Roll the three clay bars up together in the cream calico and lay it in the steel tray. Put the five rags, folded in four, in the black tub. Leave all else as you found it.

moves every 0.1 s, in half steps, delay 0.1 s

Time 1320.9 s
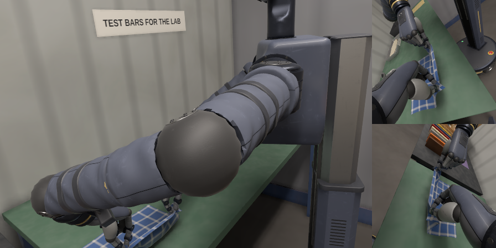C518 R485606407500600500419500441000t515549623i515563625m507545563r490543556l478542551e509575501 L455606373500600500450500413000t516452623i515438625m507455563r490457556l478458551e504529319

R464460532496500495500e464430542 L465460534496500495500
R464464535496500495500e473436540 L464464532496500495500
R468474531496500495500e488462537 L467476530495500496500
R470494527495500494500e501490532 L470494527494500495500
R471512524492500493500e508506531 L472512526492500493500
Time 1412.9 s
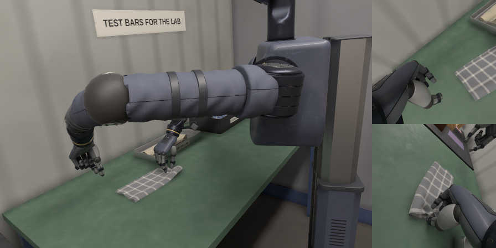C518 R471626502498600498434497425009t515530624i515564626m507543574r490540566l479539560e548560569 L420597448524597499568483429016t515475624i515431625m506457574r490460566l478461559e467522368

Rt500504500
R501508502t500505500
Rt500506500
hold
Rt500507499
Rt500508499
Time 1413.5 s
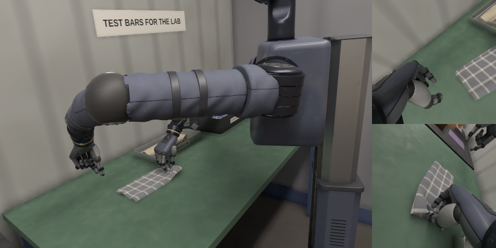C518 R472626502499600499434498425005t515534625i515565625m507543574r490540566l479539560e548560570 L420597448524597499568483429016t515475624i515431625m506457574r490460566l478461559e467522368

Rt500508499
hold
Rt500508499
hold
hold
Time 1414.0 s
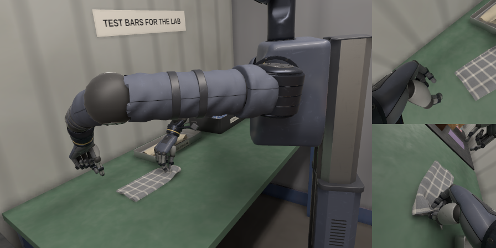C518 R472626502499600499434498425000t515541625i515565625m507543574r490540566l479539560e548560569 L420597448524597499568483429016t515475624i515431625m506457574r490460566l478461559e467522368

Rt500503499i500499500
Rt501506498i501494499m500500499r500500498l500500499
Rt501510496i501490498m500500497r500500497l500500497
Rt502511495i502489497r500500497l501500497
Rt501510496i502489497m500500497r500500497
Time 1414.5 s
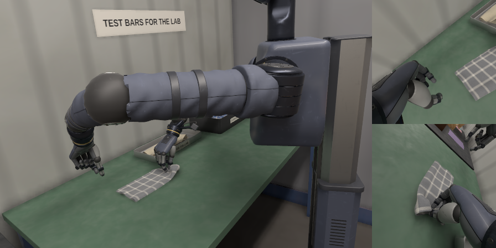C518 R471626502498600498434498425000t515545624i515563625m507543573r490540565l479539558e548560569 L420597448524597499568482429016t515475624i515431625m506457574r490460566l478461559e467522368

R503508500m500500497r500500497l501501497
R502506499m500500497r500500497
R499506496m500500497r500500497l500500498
R496508495m500500497r500501497l500500498
R498508497m500500497l500500498
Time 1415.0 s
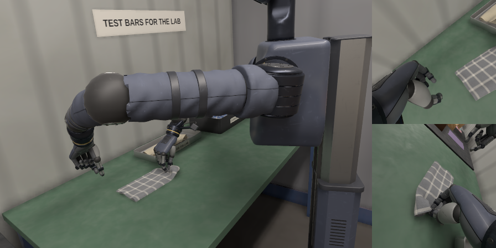C518 R471626501498600498434497425000t516545624i516562625m507544568r490540560l479540554e547560569 L420597448524597499568482429016t515475624i515431625m506457574r490460566l478461559e467522368

R498508497m500500497r500501498l500501498
R496508495m500500497r500501498
R495508494m500501498l500501499
R495508494r499501499l500501499
R496508495r499501499
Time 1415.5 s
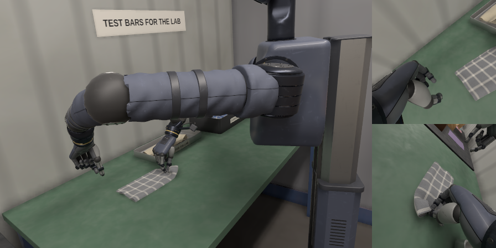C518 R470626500498600498434497425000t516545624i516560625m507544563r490541557l479541552e546561568 L420597448524597499568483429016t515475624i515431625m506457574r490460566l478461559e467522368

R496508495r500501499
R496508495r500502499
R496506495
R498506497
R499508498
